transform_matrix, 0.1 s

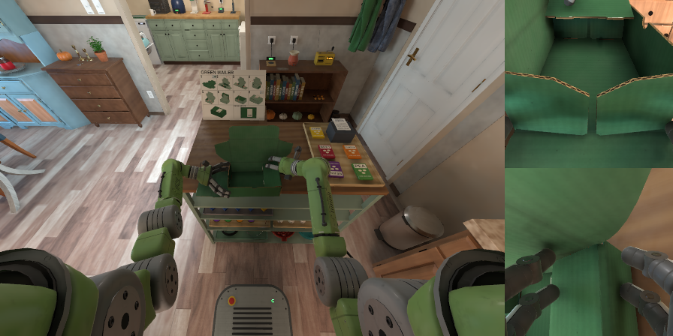R 621 -107 980, 62 41 -66, 1 -85 -52, 56, tips 18 -36 147, 18 36 146, -18 36 146, -18 -36 146. L 578 106 932, 0 -95 -31, -100 0 0, 126, tips 19 83 140, 18 -79 142, -18 -78 143, -18 80 142. Base. Head 0 50. Camera 111 1 1578, 64 0 -77, 0 -100 0
right matrix: 0.782 0.006 0.624 0.621 -0.323 -0.852 0.413 -0.107 0.534 -0.524 -0.664 0.980; gripper: 0.056; thumb: 0.018 -0.036 0.147; index: 0.018 0.036 0.146; middle: -0.018 0.036 0.146; ring: -0.018 -0.036 0.146
left matrix: 0.002 -1.000 0.000 0.578 -0.312 0.000 -0.950 0.106 0.950 0.002 -0.312 0.932; gripper: 0.126; thumb: 0.019 0.083 0.140; index: 0.018 -0.079 0.142; middle: -0.018 -0.078 0.143; ring: -0.018 0.080 0.142
base: 0.000 0.000 0.000
head: 0.001 0.874

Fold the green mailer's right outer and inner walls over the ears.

right matrix: 0.777 0.010 0.630 0.622 -0.225 -0.930 0.292 -0.101 0.588 -0.368 -0.720 0.970; index: 0.018 0.036 0.147; middle: -0.018 0.032 0.146; ring: -0.018 -0.037 0.146
left matrix: 0.000 -1.000 -0.002 0.577 -0.310 0.002 -0.951 0.105 0.951 0.001 -0.310 0.932; thumb: 0.019 0.086 0.139; index: 0.018 -0.084 0.139; middle: -0.018 -0.080 0.142; ring: -0.018 0.082 0.141
head: 0.003 0.874
